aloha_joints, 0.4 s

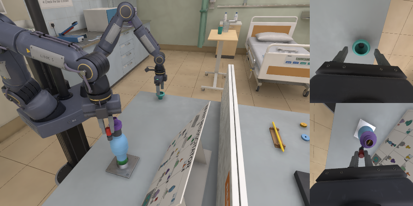R joints -14 40 0 71 -20 75 63, 555 -129 239, 0 0 -100, 66 75 0, 17. L joints 25 26 -19 108 -11 35 -14, 346 461 65, 0 0 -100, -32 95 0, 82. Torso joints 532. Base. Camera 967 -387 625, -53 66 -53, 80 60 -3
[0.440, 0.455, -0.333, 1.878, -0.198, 0.603, -0.252, 0.75, -0.252, 0.700, 0.006, 1.242, -0.356, 1.306, 1.096, 0.15, 0.532, 0.000, 0.000, 0.000]

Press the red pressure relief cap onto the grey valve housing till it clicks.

[0.440, 0.455, -0.333, 1.877, -0.198, 0.603, -0.252, 0.75, -0.242, 0.714, 0.006, 1.251, -0.351, 1.285, 1.093, 0.00, 0.531, 0.000, 0.000, 0.000]
